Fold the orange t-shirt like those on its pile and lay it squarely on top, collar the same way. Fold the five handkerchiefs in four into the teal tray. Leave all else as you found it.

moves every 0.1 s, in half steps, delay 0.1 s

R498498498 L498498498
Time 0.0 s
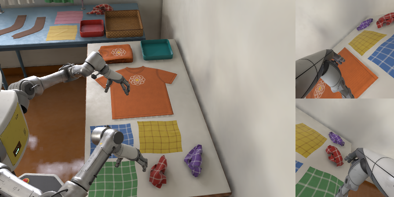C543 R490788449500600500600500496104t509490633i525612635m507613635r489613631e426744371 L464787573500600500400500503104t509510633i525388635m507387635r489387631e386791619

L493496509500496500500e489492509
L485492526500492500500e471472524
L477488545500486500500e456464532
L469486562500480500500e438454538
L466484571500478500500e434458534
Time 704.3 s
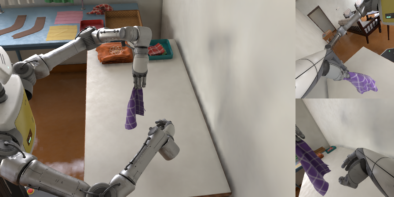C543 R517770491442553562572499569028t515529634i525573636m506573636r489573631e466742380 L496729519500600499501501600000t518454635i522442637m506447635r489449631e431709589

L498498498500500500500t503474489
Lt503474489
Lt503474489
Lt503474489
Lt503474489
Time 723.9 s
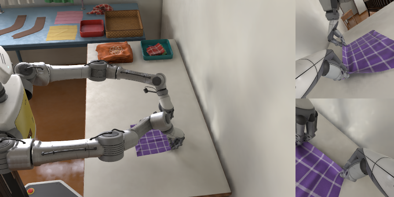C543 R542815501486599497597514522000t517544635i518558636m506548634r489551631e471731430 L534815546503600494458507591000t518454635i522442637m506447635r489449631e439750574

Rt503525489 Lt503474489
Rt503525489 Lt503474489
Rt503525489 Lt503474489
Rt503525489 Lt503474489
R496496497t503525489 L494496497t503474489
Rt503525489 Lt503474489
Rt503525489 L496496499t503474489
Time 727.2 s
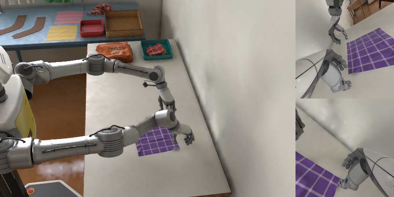C543 R553809502495600499597505522043t514521634i525580635m507581635r489581631e470731435 L534809556501600500444500583043t514478634i525420635m506419635r489419632e435745581

R490492497 L491494495500494500500
R481490496500498498500 L487492492500486500500
R473488495 L482488486500480500500
R471488493 L480488484500476500500
R471490493502498500500 L478490485500474500500
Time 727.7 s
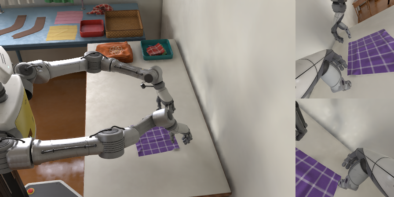C543 R549807502496600499597504523043t514521634i525580635m507581635r489581631e471728431 L532807554500600500435500576043t514478634i525420635m506419635r489419632e432745586

R471492493502496500500 L480492484500474500500
R471492493500496498500 L480492484500476500500
R471492495 L480494484500476500500
R471494495500498500500 L480494484500474500500e488496514
R471496495502498500500e503492490 L480496484500474500500
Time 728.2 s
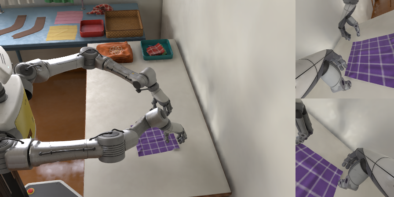C543 R542805501498600499597503525043t514521634i525580635m507581635r489581631e472724423 L527806550500600501418500558043t514478634i525420635m506419635r489419632e425744594

R471498493502498500500 L482494484500474500500
R471498493500498500500 L482496484498474500500
R471498493500498500500 L482498484500476500500
R473498493500498500500 L480498484500476500500
R471502493500496500500 L480500482500474500500
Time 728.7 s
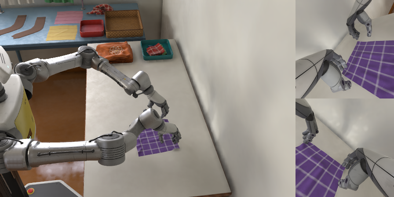C543 R535805500499600499596502527043t514521634i525580635m507581635r489581631e473721418 L522805547499600500407499536043t514478634i525420635m506419635r489419632e421745597

R467504494500496500500 L479500480500474500500
R467506494500496500500 L477504481500474500500
R467508494500496500500e503502490 L479504480500476500500
R469510496502496500500e503502492 L479506480500476500500
R473510495 L482506482502476500500
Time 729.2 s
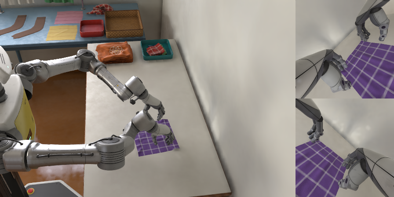C543 R526807499499600499595501530043t514521634i525580635m507581635r489581631e473721414 L517806542500600500401500512043t514478634i525420635m506419635r489419632e418750597

R481510494500496500500 L484508486502474502500
R488512497 L486510488500474502500
R494516499 L491510489500476500500
R498520498 L493514493502478500500
R498524498 L495524495
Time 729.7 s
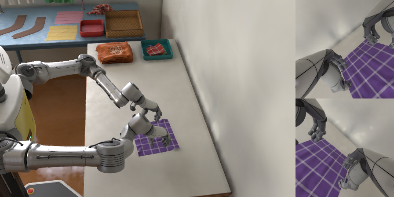C543 R523811499499600500595501532043t514521634i525580635m507581635r489581631e473723412 L513809539499600500401499488043t514478634i525420635m506419635r489419632e419756594

R498524496 L498532498500496500500
R498522496 L498532498
R498516498 L498526498e501510494
L498512498
hold
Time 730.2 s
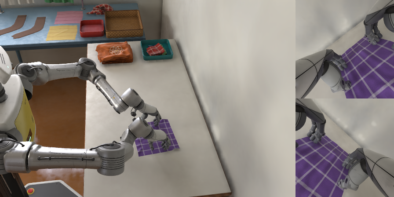C543 R523817499499600500595501532043t514521634i525580635m507581635r489581631e473728413 L513817539499600499401499484043t514478634i525420635m506419635r489419632e419761592

R498498498 L498498498
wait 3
R500498498 L500498498
hold
R500498498
L498498498
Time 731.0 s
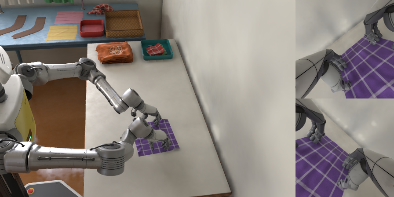C543 R523817499499600500595501532043t514521634i525580635m507581635r489581631e473728413 L513817539499600500401499484043t514478634i525420635m506419635r489419632e419761592

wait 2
R498500498 L498500498
R498504498 L498504498
R498506498 L500504498
R498508498 L498504498
R498508498 L498506498m500500501
R498510498 Li500500501
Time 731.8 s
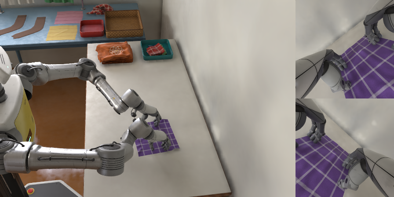C543 R523818499500600500595500532043t514521634i525580635m507580635r489581631e473729413 L513818539500600500401500484043t514478634i525420635m506420635r489419632e419762592

hold
R498512496
Rm500500501
Li500499500
Rt500502500 Li500501500m501501500r500501500
R498510498t501505500i500497500m500497500r500497500 Lt500497501i500505500m500504500r500505500
R498508496t501506500i500496500m500495500r500496500 Lt501496500m500505500r500506500
Ri500496500r500496500 L498504498i500505500m500505500r500506500
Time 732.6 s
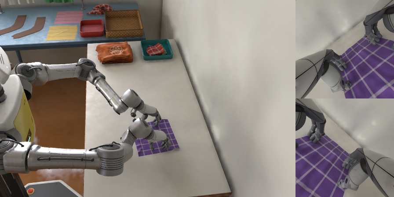C543 R523818499500600500595500532043t514521634i525579635m506580635r489581631e473730413 L514818539501600500401501484041t514478634i525421636m507421635r489421632e419762592

Rt501506500i500496500m500496500r500496500 Lt501495500i500506500m500505500r500506500
R500506498i500496500m500496500r500496500 Li500506500m500505500r500506500
Rt501506499i500496500m500496500r500496500 Lt500497500i500506500m500505500r500506500
Rt501507499i500496500m500496500r500496500 Lt501496500i500506500m500505500r500506500
Ri500496500m500496500r500496500 Lt501496500i500506500m500505500r500506500
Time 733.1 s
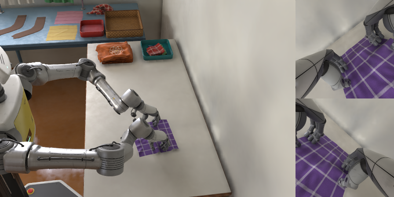C543 R523818499499600500595501533030t514526634i525573635m506572635r489573631e473730413 L514818539500600500401500484027t515472634i525429636m506430635r489432632e419762592

Ri500496500m500496500r500496500 L496506499t501496500i500506500m500505500r500506500
R496506497t500503500i500496500m500496500r500496500 Lt501496500i500506500m500505500r500506500
R496508497i500496500m500496500r500496500 Lt501496500i500506500m500505500r500506499
Rt500503500i500496500m500496500r500496500 L496504499t501496500i500506500m500505500r500506499
Rt501504500i500496500m500496500r500496500 Lt501496500i500506500m500505500r500506500
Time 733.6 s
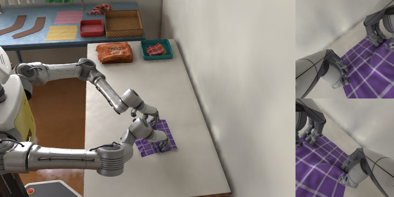C543 R523818499500600500595500532020t515531634i525568635m506567635r489568631e473730413 L514818539500600500401500484014t516467634i525437636m506437635r489440632e419762592

Ri500496500m500496500r500496500 Lt501496501i500507500m500505500
Rt501504500i500496500m500496500r500496500 Lt501496500i500507499m500505500r500505500
Rt501505500i500496500m500496500r500496500 L498506498t501495500i500507498m500505500
Ri500496500m500496500r500496500 Lt501494500m500505500
Rt501506500i500496500m500496500r500496500 Lt501494500m500505500
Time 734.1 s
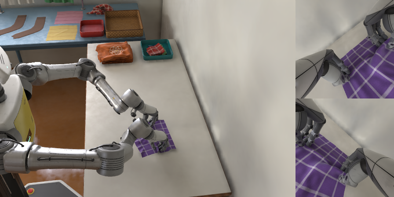C543 R523818499499600500595501533012t516533634i525562635m506560635r489561631e473730413 L513818539500600500401500484000t516462635i525447635m506445635r489448631e419762592

Rt501506500i500496500m500495500r500496500 Lt501493500
Rt501507500i500496500m500495500r500496500 Lt501492499
Rt501508499i500495500m500495500r500496500 Lt502491499
Rt502509499i500495500m500496500r500496500 Lt501491497i499500500m500501499
R500508498t502510499i500495499r500496500 Lt502487496i498503499m500503498
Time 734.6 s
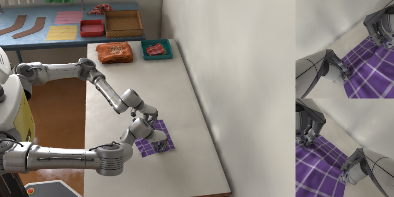C543 R523818499499600500595501533003t516536635i525556636m506553635r489555631e473730413 L513818539499600499401499485000t517459636i526448635m507449636r489449631e419762592

Rt501507499 Lt502486495i498505498
Rt501510498i499497499m500497499 L500504500t501488496
R500508498t502515496i498495498m500496498 Lt501489496
Rt502516495i498494498 Lt501489497
R500506498t502515496m499496498 Lt501489497
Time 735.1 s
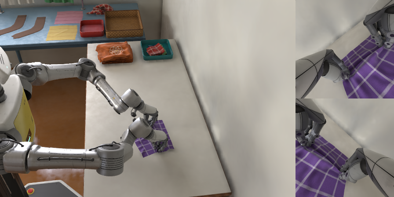C543 R523818499499600500595501533000t516538636i525553635m507553636r489551631e473729413 L513818539499600499401499485000t517455635i525447635m507449635r489449631e419762592

Rt502515496 L500506498t501489497
Rt502515496 Lt501489496
R500508496t502515496 L498506500t501489496
Rt502515496 L498504500t501489496
Rt502515496 Lt501489496
Rt502515496 Lt501489496
Rt502515495 L500506498t501489496
R500506496t502515495 Lt501489496
Rt502514496 Lt501489496
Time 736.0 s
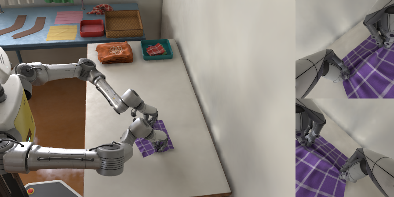C543 R523818499499600500595501533000t516538636i525552635m506552636r489551631e473730413 L513818539500600499401499484000t517455635i525446635m507449635r489449631e419762592

Rt502515496 Lt501489497
R500508496t502515496 Lt501489497
Rt502515496 Lt501489497
Rt502515496 Lt501489496
Rt502515496 Lt501489496
Rt502515496 Lt501489496
Rt502514496 Lt501489496
Rt502515495 Lt501488496
Rt503522492i498490496m500494497 Lt502482493i497509496m499505497
Rt504529488i497487494m500492495 Lt503475490i496513495m499507497
Rt504529488i496487494 Lt503475490
Rt503529489 L498504500t503476490
R500502498t503528489i494488495 L498498500t503476489i497514494
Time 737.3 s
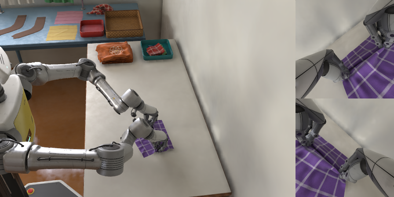C543 R523818499499600500595501533000t517540635i526553635m508553636r489551631e473730413 L513818539500600499401500485000t518454635i524446636m507450635r489449631e419762591

R500492498t503528489i497486494m498491496 L498490500t503476489m499506496
R498480496t503528489 L500478498502500500500t503476489
R496468497t503528489i498486494 L498466498t503476490
R496460499t503528489i502485494 L498460498t503476490
R498460498500502498500t503528489 L498460498500502500500t503476490
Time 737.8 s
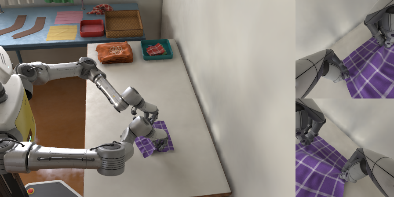C543 R523812499500600500595501532000t517540635i525552635m506552636r489551631e473726412 L514812539500600500401500484000t518454635i522445636m507450635r489449631e419759593

R498464498500504500500t503527489 L500462498500504500500t503476490
R498464498500504500500t503527489i495488495e500474504 L502464498500504500500t500499500i503501500m500495501r500496500
R498464498t503527489e500474502 L502464498500504500500
R496464497500504500500t503527489e500476500 L500462498500504500500t500499500
R496462497t503527489e498478502 L500462498500504500500i500501499
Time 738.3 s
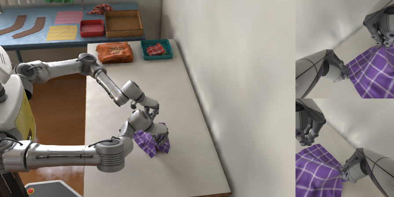C543 R523804499500600500595500530000t517540635i526551635m506552636r489551631e473720411 L514803539500600500401500488000t518455635i525444636m506446635r489445631e420755594

R496462499500504500500t503527489e498478502 L502462500e508478503
R496464499500504500500t503527489e498478502 L502464500500504500500
R496460499500504500500t503527489 L502460500
R496470497t503527489 L500470498500502500500
R498474498500502500500t503527489 L502474498502502500500
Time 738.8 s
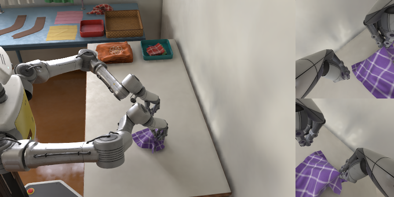C543 R522794499500600500596500526000t517540635i526552635m506552636r489551631e473713410 L515794539500600500400500491000t517457636i525446635m507445636r489445631e421749596

R498486496500502500500t503527489 L500486498
Rt503527489 L500492498500502500500t500498499
R498496498t503527489 Li501498500
Rt503527489
R498498498t503527489 Lt501497499
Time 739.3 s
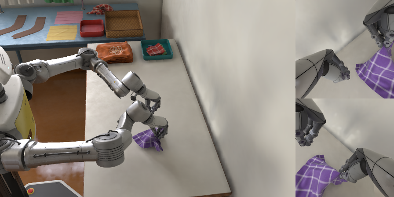C543 R522791499500600500597500525000t517540635i526552635m506552636r489551631e472711410 L515791539500600500400500492000t517457635i525447635m507445636r489445631e422747596

Rt503527489 Li500498500
Rt503527489
Rt503527489
Rt503527489 Lt501496499
Rt503527489 L498498498
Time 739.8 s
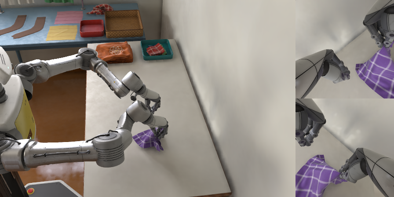C543 R522792499500600500597500525000t517540635i526552635m506552636r489551631e473711410 L515791539500600500400500492000t517457635i525447635m507445636r489445631e422747596

Rt503527489
Rt503527489
Rt503527489 L498498498
Rt503527489 Lt501497499
Rt503527489
Rt503527489
Rt503527489
Rt503527489 Lt501496499
Rt503527489 Li501498500
Rt503527489 Li501498500m500501499
Rt503527489 Lt501497499
Rt503527489
Rt503527489
Rt503527489
Rt503527489
Rt503527489
Rt503527489
Rt503527489
Rt503527489
Rt503527489
Rt503527489
Rt503527489
Rt503527489
Rt503527489
Rt503527489
Rt503527489
Rt503527489 Li501497500
Rt503527489 Li501497500
Rt503527489
Rt503527489
Rt503527489
Rt503527489
Rt503527489
Rt503527489
Rt503527489
Rt503527489
Rt503527489
Rt503527489
Rt503527489
Rt503527489
Rt503527489
Rt503527489
Rt503527489
Rt503527489
Rt503527489
Rt503527489
Rt503527489
Rt503527489
Rt503527489
Rt503527489
Rt503527489
Rt503527489
Rt503527489
Rt503527489
Rt503527489
Rt503527489
Rt503527489
Rt503527489
Rt503527489
Rt503527489
Rt503527489
Rt503527489
Rt503527489
Rt503527489
Rt503527489
Rt503527489
Rt503527489
Rt503527489
Rt503527489
Rt503527489
R499502494t503527489 L497500494t500503499i502489502m500494501r500495501
R501506488t503527489 L497504488500498500500t498514500i503479503m500484501r500486501
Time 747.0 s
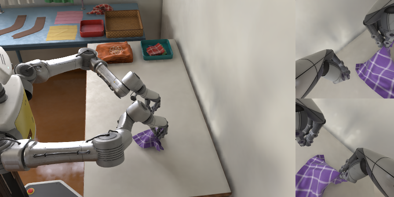C543 R522792498500600500597500525000t517540635i526552635m506552636r489551631e473711410 L515791539500600500400500492000t517457635i525446636m507445635r489444631e422747596

R500512482500498500500t503527489 L496508484t496522499i501474501m500477501r500481500
R502516480500496500500t503527489 L496510480t497520500i500478500m500484500r500480499
R501518478500496500500t503527489 L495510478500498500500t498512499i499486498m500488500
R501518478502496500500t503527489 L495512478t499504500i499495498
R502518480502496500500t503527489 L496512480500498500500
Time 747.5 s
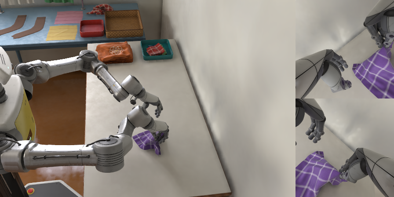C543 R523796494500600500596500528000t517540635i526552635m506552636r489551631e473713407 L515794535500600500400500491043t514480634i526418637m507422636r489420631e423749594

R502520482t503527489 L498512482
R500520482500496500500t503527489 L498514482500498500500t500499500
R500520482t503527489 L496514482
R502520482500498500500t503527489e501512494 L496514482500498500500t500499500i499501500
R502520484500496500500t503527489e500512496 L496514482500498500500
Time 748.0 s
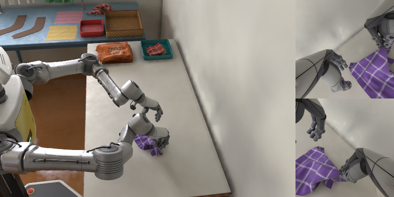C543 R524802489500600500595500531000t517540635i526552635m506552636r489551631e473717402 L514798530500600500401500489044t514479634i526419636m507420636r489419631e425753591

R500522486t503527489e501516492 L496514482
R498526484500498500500t503527489e501522490 L496518484500498500500
R500518486t503527489e501514494 L498512484500498500500
R498524486500496500500t503527489 L494518485
R501518490t503527489 L497512488500498500500
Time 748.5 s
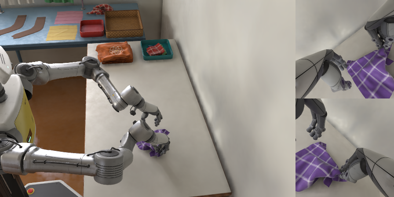C543 R524808486500600500594500533000t517540635i526552635m506552636r489551631e473721400 L514803526499600500401499487043t514479634i525420636m507420636r489419631e426756588

R499514492t503527489 L497510490
R500508496t503527489 L497506492
Rt503527489
R498498498t503527489
Rt503527489
Rt503527489 L500498500
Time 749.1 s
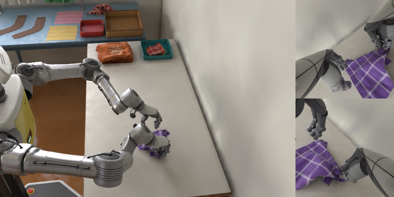C543 R525811484500600500594500534000t517540635i526552635m506552636r489551631e472723398 L513805525499600500401499486043t514479634i525420636m507420636r489419631e426758586

Rt503527489 L503504496
Rt503527489 L509510489
Rt503527489 L512520484
Rt503527489 L512526482
Rt503527489 L508532487502500498500
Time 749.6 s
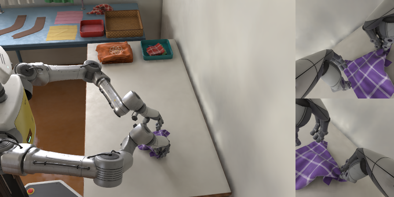C543 R525811484500600500594500534000t517540635i526552635m506552636r489551631e472723398 L516809522499600500401499487043t514479634i525420636m507420636r489419631e428759584

R498498500500498500500t503527489 L503532492e504514485
Rt503527489 L499528494
Rt503527489 L500522498
R498498498t503527489 L500512498
Rt503527489
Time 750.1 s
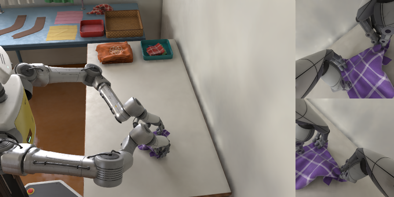C543 R525811484500600500594500535000t517540635i526552635m506552636r489551631e472723399 L517817521500600500401500486043t514479634i525420636m507420636r489419631e428763581

Rt503527489
Rt503527489
Rt503527489
Rt503527489 L498500500
Rt503527489 L498504500
Rt503527489 L498506500
Rt503527489 L498506498
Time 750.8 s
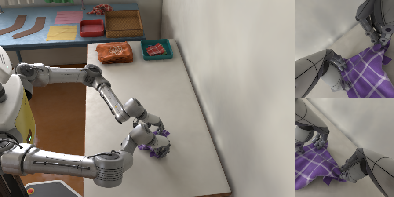C543 R525811484500600500594500535000t517540635i526552635m506552636r489551631e472723398 L517818521500600500401500486043t514479634i525420636m507420636r489419631e428764581

Rt503527489 L496508499
Rt503527489
Rt503527489
Rt503527489 Li501499500
Rt503527489
Rt503527489 Li501499499m500500499
Rt503527489 Lt500499500i500501500m500501500
Rt503527489 Lt501495500i500505500m500505500r500504500
